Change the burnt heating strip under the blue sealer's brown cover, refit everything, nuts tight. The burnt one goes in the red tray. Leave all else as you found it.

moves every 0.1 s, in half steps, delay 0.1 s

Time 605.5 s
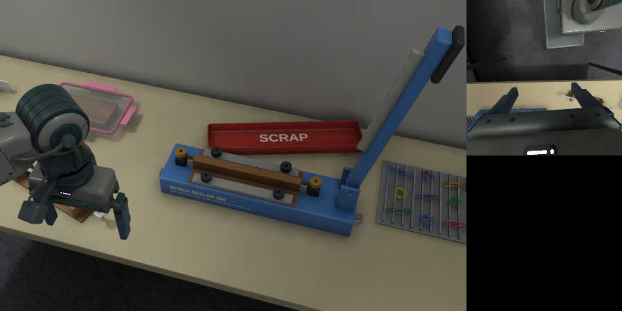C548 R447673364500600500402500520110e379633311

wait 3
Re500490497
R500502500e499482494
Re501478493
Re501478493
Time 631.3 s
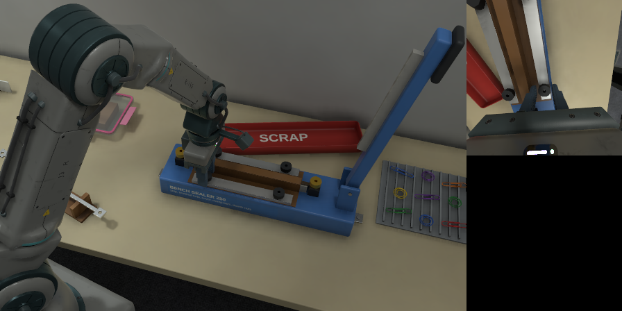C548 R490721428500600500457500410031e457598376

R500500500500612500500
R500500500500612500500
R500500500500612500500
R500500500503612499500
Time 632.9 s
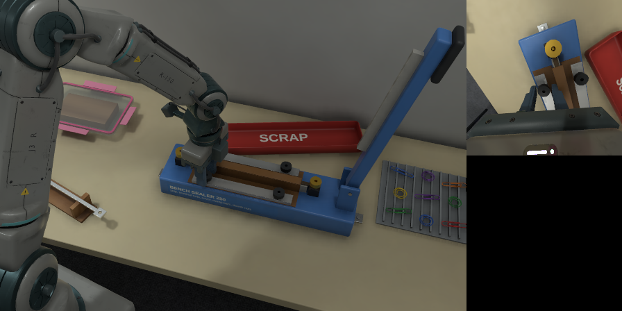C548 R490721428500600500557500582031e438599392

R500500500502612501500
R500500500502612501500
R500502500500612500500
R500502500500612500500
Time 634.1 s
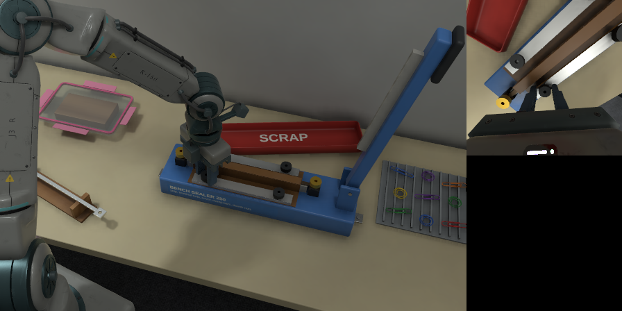C548 R490721428500600500564500423031e424607406

hold
hold
R500500500500492500500
R500500500500454500500
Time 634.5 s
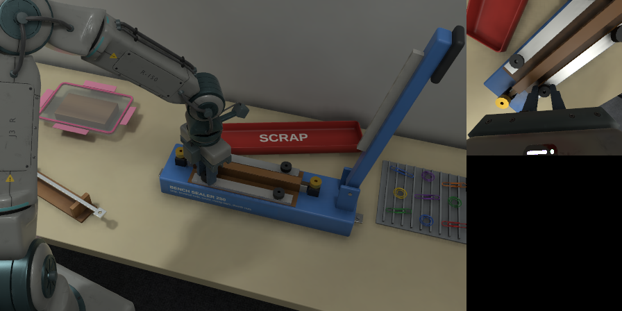C548 R490721428500600500565500424023e424607406

R500500500500414500500
R500500500500392500500
R500500500500388500500
R500500500500388500500
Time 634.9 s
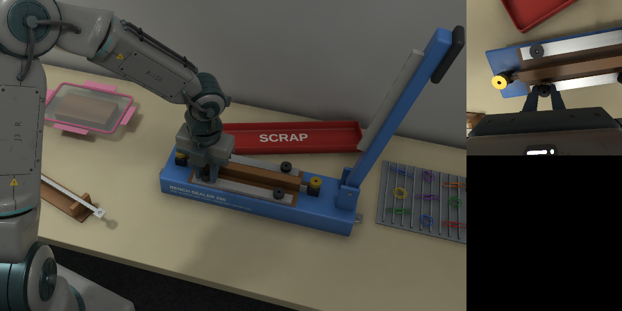C548 R490721428500600500597500476023e429604401

R500500500500388500500
R500500500498388499500
R500500500498388499500
R500500500500388500500
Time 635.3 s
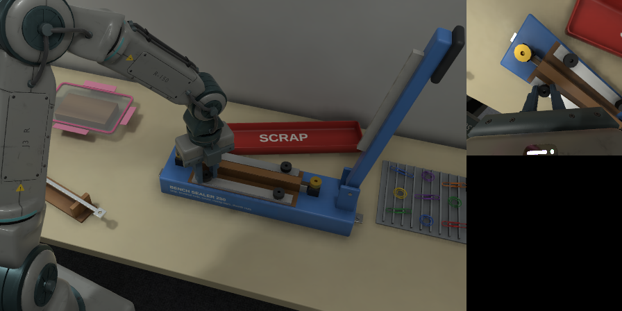C548 R490721428500600500583500555023e435601395

R502500501500388500500
R502500501500388500500
R502500501500388500500
R502500501499388497500
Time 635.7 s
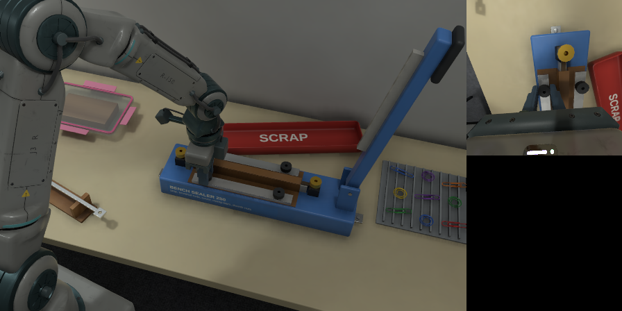C548 R490721428500600500516500599023e440599390

R502498501501388498500
R502498501498388499500
R501498503498388499500
R501500503498388499500
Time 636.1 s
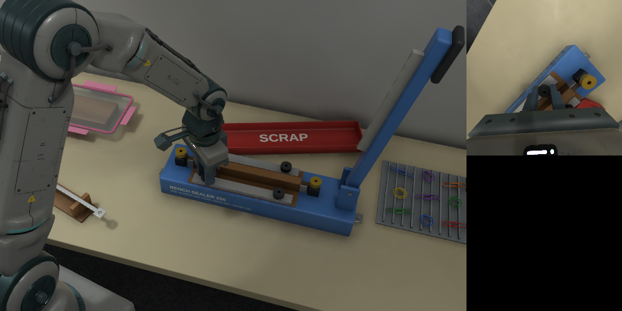C548 R490721428500600500447500585023e445598386

R501500503498388499500
R501500503500388500500
R501500503500388500500
R501500503501388498500
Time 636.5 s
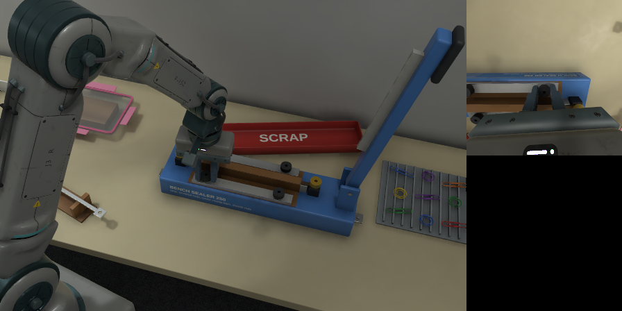C548 R490721427499600500400499508023e450598382

R501500503501388498500
R501500503498388499500
R499500502498388499500
R499500502500388500500
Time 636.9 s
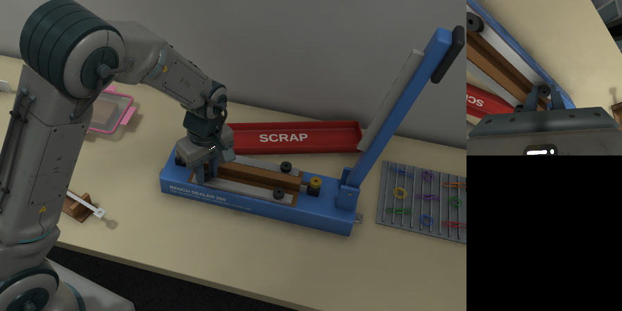C548 R490721428500600500426500433023e454598378

R499500502500388500500
R499500502498388499500
R499500502498388499500
R497500501497388501500
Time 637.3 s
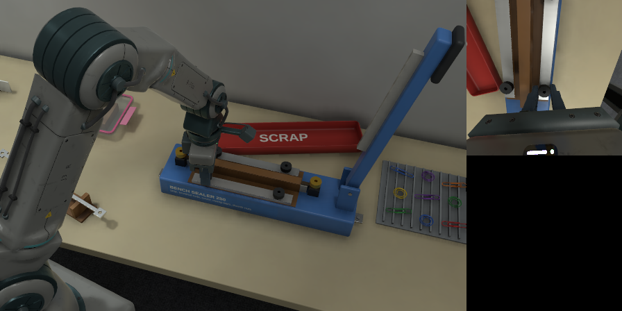C548 R490721428500600500499500400023e459599374

R498500499497388501500
R498502499499388502500
R498500499499394502500
R498494499500434500500e524506476
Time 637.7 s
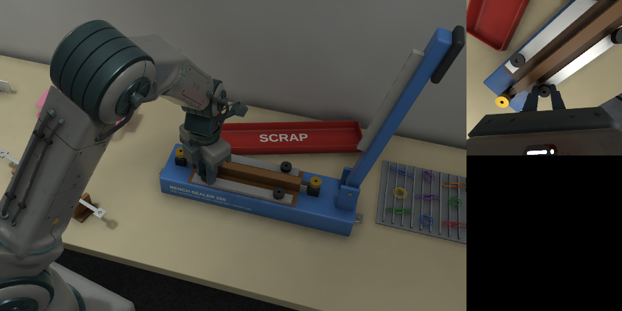C548 R490721428500600500573500432023e464600370

R498488499500476500500
R498488499
hold
hold
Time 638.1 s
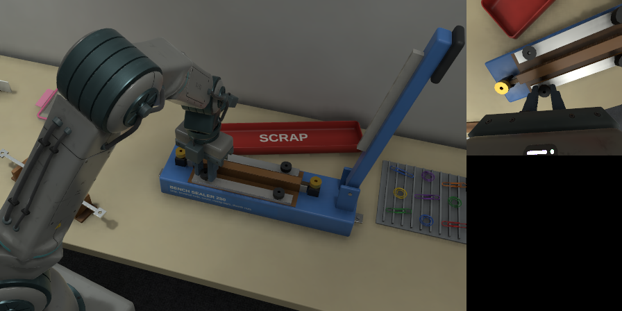C548 R489719428500600500585500447023e467601366

hold
R495492502
R482484505
R456484510
R433490515
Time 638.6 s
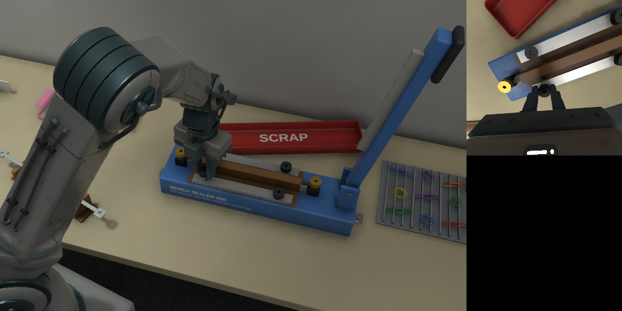C548 R488717428500600500585500447023e465600366

R433506517500502500500
R445522514
R470534508
R488538503
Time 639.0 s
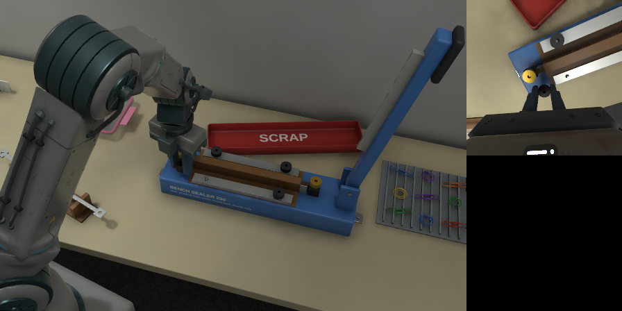C548 R476717431500600500585500447023e461598369

R498530499
R500518500
hold
hold
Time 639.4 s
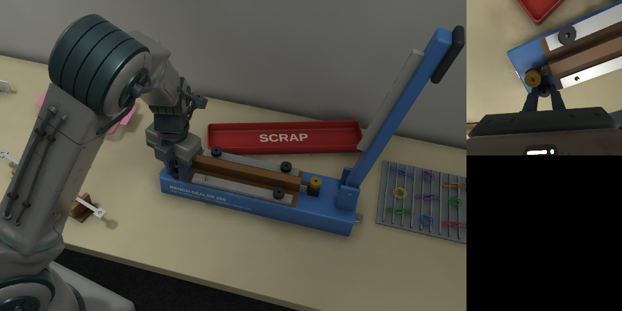C548 R473724432500600500584500446023e463600373

R500506500500500500510
R500506500500500500507
R500500500
R497484501
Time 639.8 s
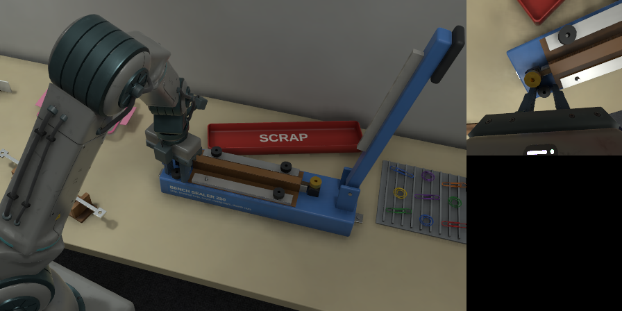C548 R474724432501600500584500446030e463600373

R499462502
R502440501500506500500
R502432501500518500500
R505448503500548500500
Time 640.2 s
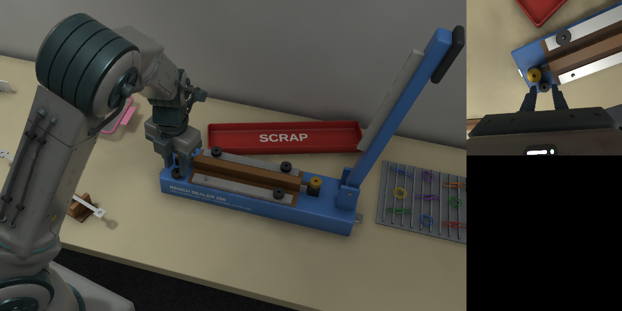C548 R474717432500600500584500445030e460597369

R509472504502580501500
R511490510502600501500
R512498508500608500500
R514500509500612500500
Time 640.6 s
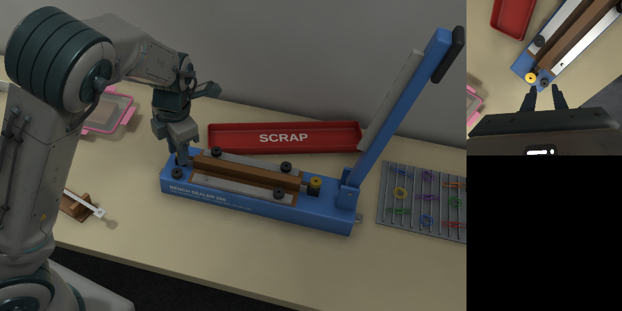C548 R475710433500600500546500411030e453594368

R514500509502612501500
R512500508502612501500
R514498509500612500500
R514498509500612500500
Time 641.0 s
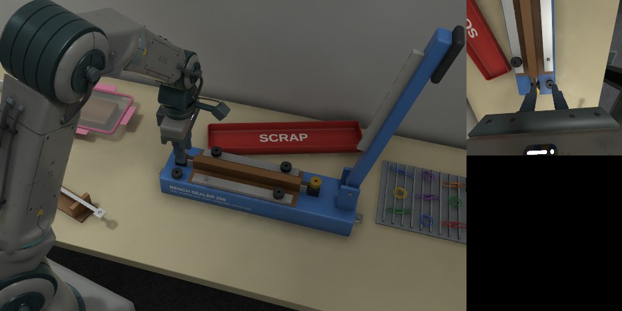C548 R478710435500600500466500406030e451595372

R512500508501612498500
R512500508503612499500
R513500510502612501500
R514500509502612501500
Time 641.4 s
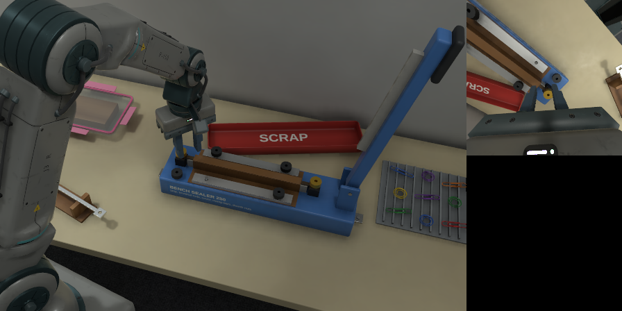C548 R481710437500600500408500461030e448595376

R512500508500612500500
R512500508500612500500
R514500509502614501500
R514500509502614501500
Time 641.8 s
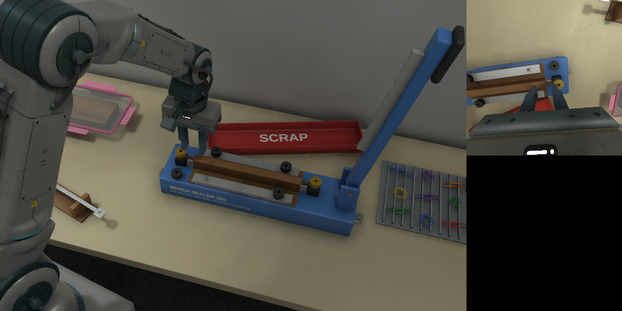C548 R483710438500600500409500541030e446596380

R512498508502612501500
R512500508500612500500
R514500509500612500500
R513500510500612500500
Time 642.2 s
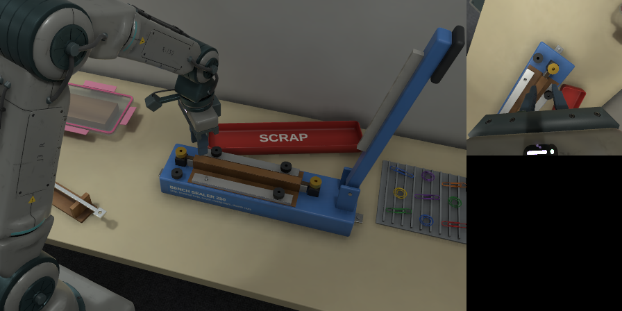C548 R486710440500600500469500595030e444597384

R512500508502612501500
R512500508502612501500
R514500509500612500500
R514500509500612500500
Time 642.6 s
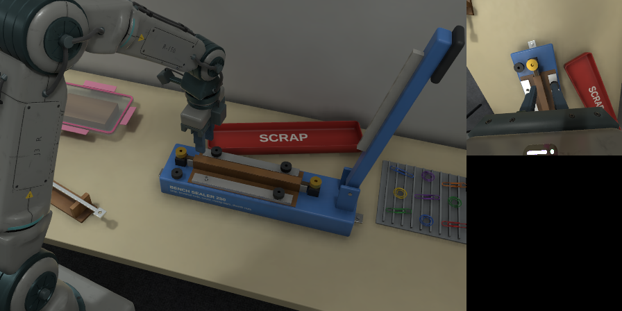C548 R489710442500600500549500587030e441598389

R512500508500612500500
R512500508500612500500
R512500508501612498500
R512500508501612498500
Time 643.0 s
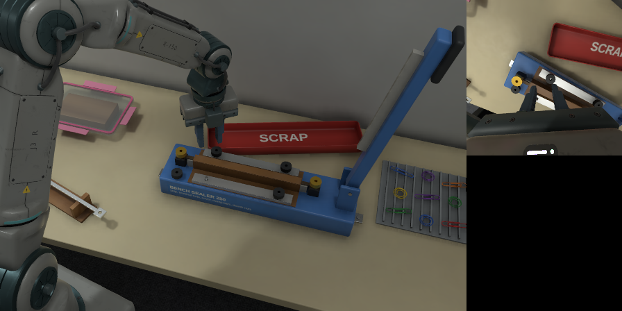C548 R492710444499600500597501523030e438601394

R512500508502610501500
R512508508502600501500e491516524
R510516507500584500500e488520530
R507522503500552500500e484524534
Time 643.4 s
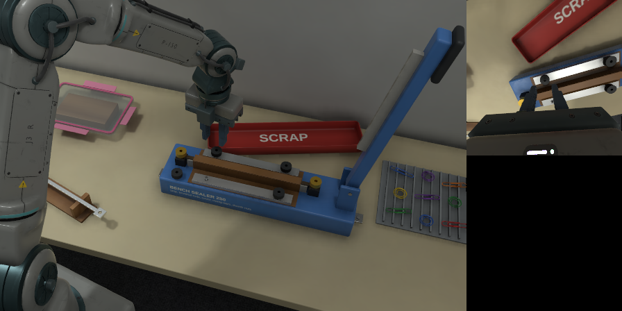C548 R494710445500600500585500447030e435604400

R501526503500522500500
R500518500
hold
hold
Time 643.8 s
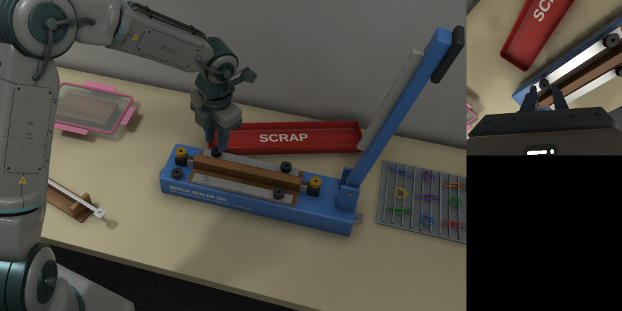C548 R495715446500600500569500428030e433608405

hold
R498508499
R498516499
R497524501
R499526502
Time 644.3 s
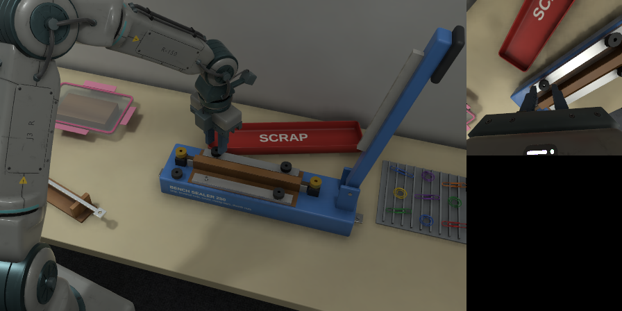C548 R495717446500600500569500428030e433608406

R498522499
R500514500
R500506500
R500502500
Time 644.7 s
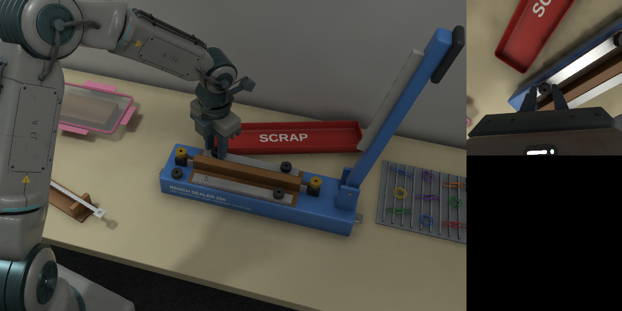C548 R494721446500600500570500428030e434610408

hold
hold
R500500500500500500470
hold
hold
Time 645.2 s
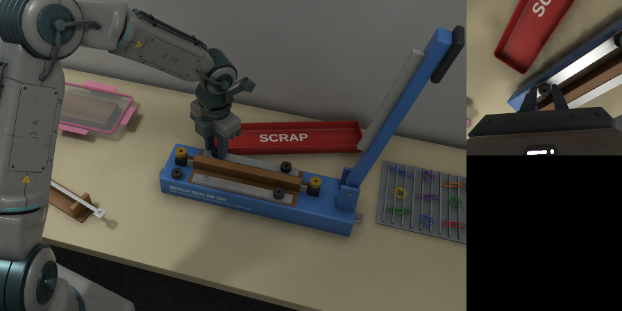C548 R495721446500600500570500428024e434610408

hold
R499500502500476500500
R499500502500432500500
R499500502500398500500
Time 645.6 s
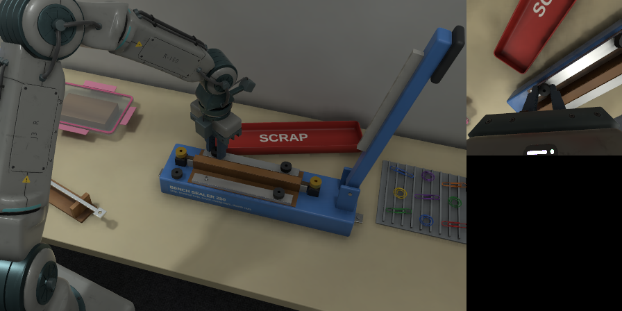C548 R495721446500600500574500432024e434610407

R499500502498388499500
R497500501498386499500
R497500501500386500500
R497500501500386500500
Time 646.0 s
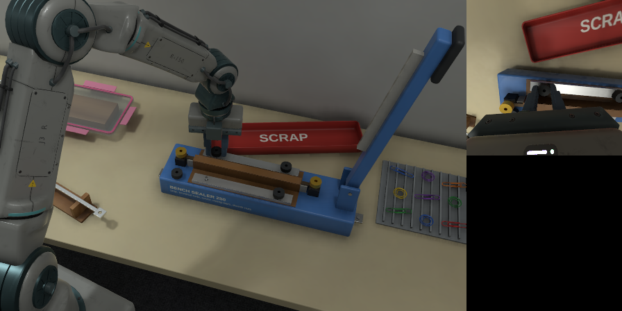C548 R495721446500600500600500492024e440607403

R497500501500386500500
R497500501500386500500
R497500501500386500500
R496500500498388499500
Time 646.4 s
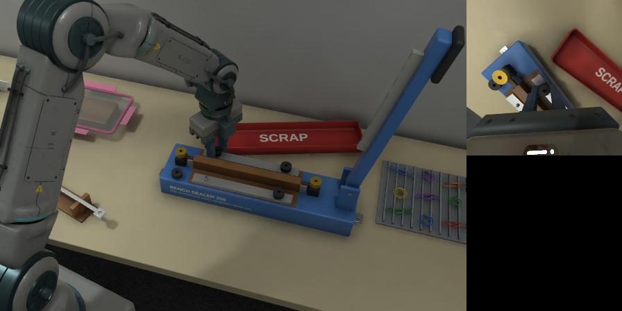C548 R495721446500600500566500575024e446606398

R496500500498388499500
R496500500500386500500
R496500500497386501500
R496500500497386501500
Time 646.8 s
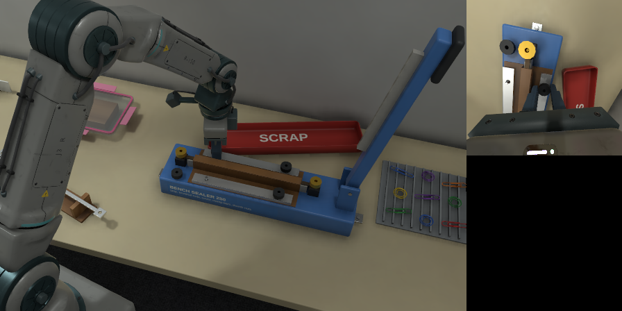C548 R495721446501600500490500599024e451605394

R496500500497386501500
R496500498497386501500
R496500498497386501500e532502478
R496500498496386498500
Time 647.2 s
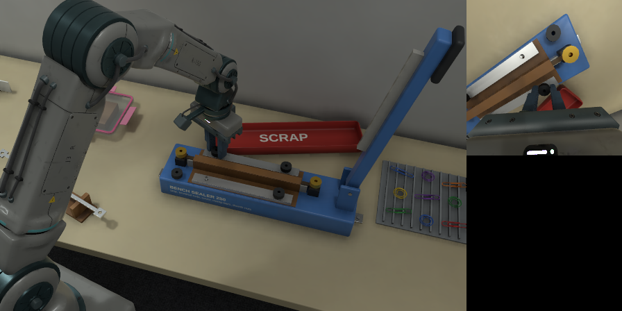C548 R495721446500600501420500560024e457605390

R496500498496386498500
R496500498498386499500
R496500498498386499500
R496502498498388499500
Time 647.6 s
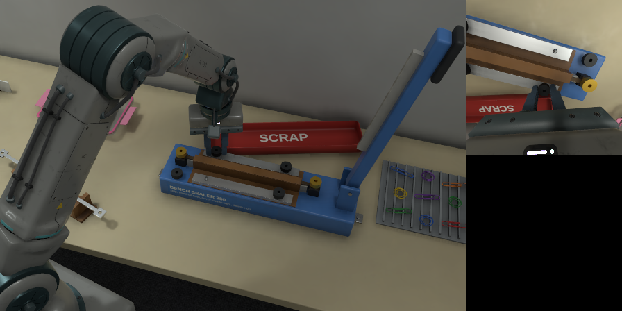C548 R495721446500600501402500482024e463606385

R496502498498388499500
R496502498498386499500
R496502498498386499500e537514477
R498502499497386501500
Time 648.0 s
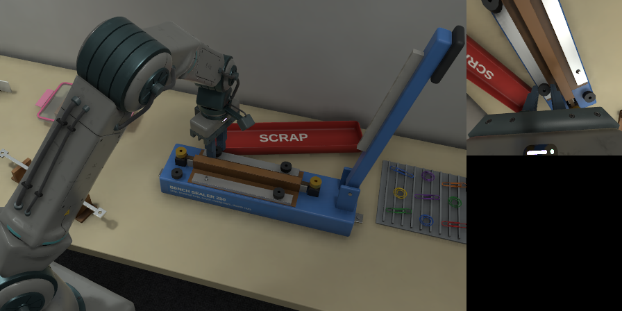C548 R494721446500600501446500416024e469607381

R498502499497386501500
R498502499497386501500
R498502499497386501500
R497502501497388501500
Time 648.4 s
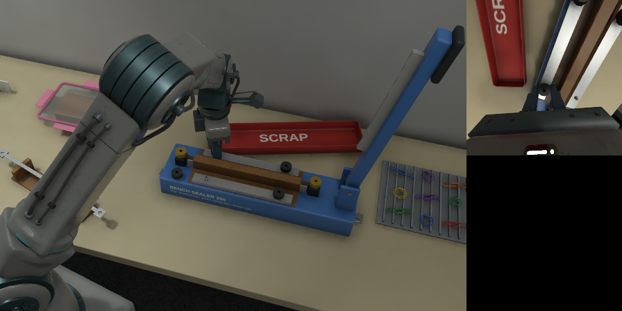C548 R494721446500600501526501403024e476610376

R497504501498388499500
R497504501498412499500
R497504501498454499500
hold
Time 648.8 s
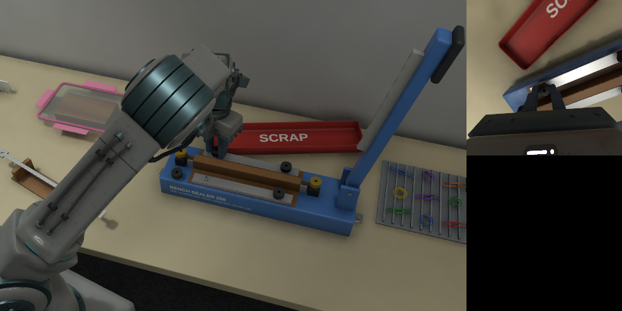C548 R494721446500600501585500448024e483614372

hold
R497504501498500499510
R497504501498500499506
R497502501
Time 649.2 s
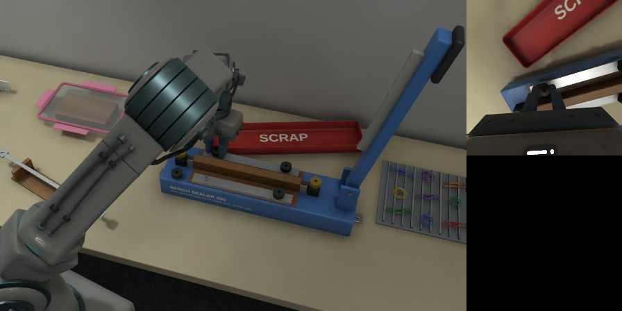C548 R494721446500600501588500453032e483615372

hold
R500500500500504500500
R501500498500518500500
R503500497500536500500
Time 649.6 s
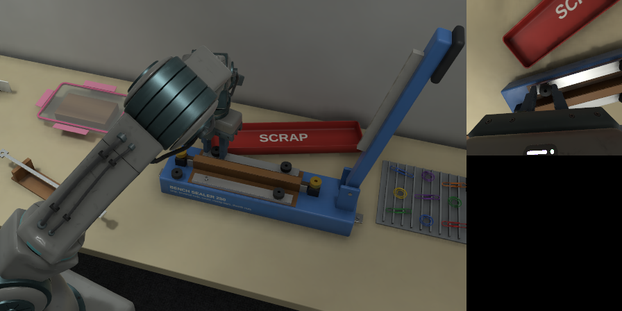C548 R494721446500600500588500452030e483615372

R503500497502566501500
R503500499502594501500
R498498499500608500500
R499498502501610498500
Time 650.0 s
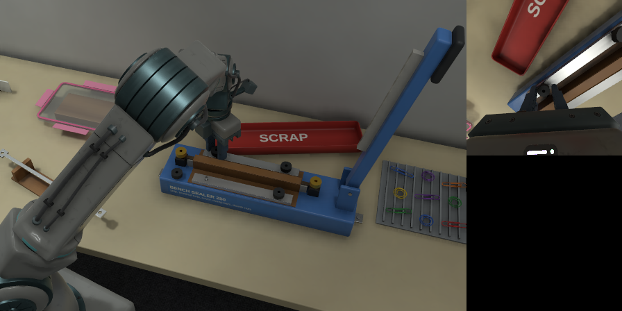C548 R495721446500600500558500418030e479612374

R500498500503610499500
R500500500502610501500
R501500498500608500500
R500500500500608500500
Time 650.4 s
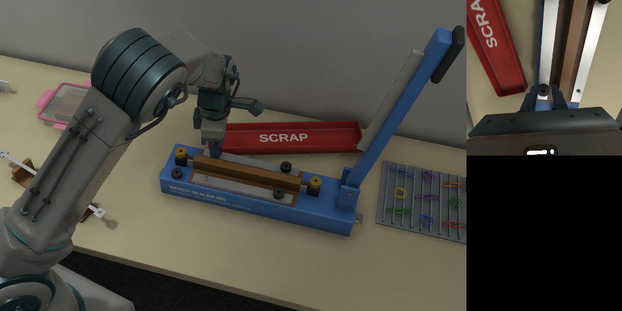C548 R494721446500600500481500402030e472609379

R498498499502610501500
R500500500503610499500
R500500500501610498500
R500500500500610500500
